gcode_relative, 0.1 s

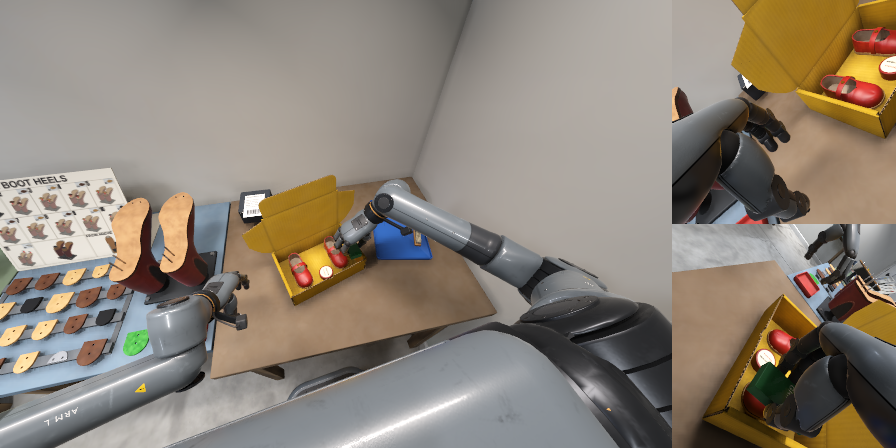R 467 -183 119, 13 1 -99, -12 99 -1, 31, tips 17 21 124, 25 69 125, 6 68 124, -14 67 121. L 391 155 138, 0 1 -100, -98 21 0, 62, tips 17 -8 123, 27 -86 124, 6 -86 125, -16 -87 121. Base. Head -17 52. Camera 122 -22 713, 59 -18 -78, -30 -95 0

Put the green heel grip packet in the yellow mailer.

T1 G91 G1 X1.0 Y16.0 Z-0.5 A0.2 B-0.1 C0.2 S15.6
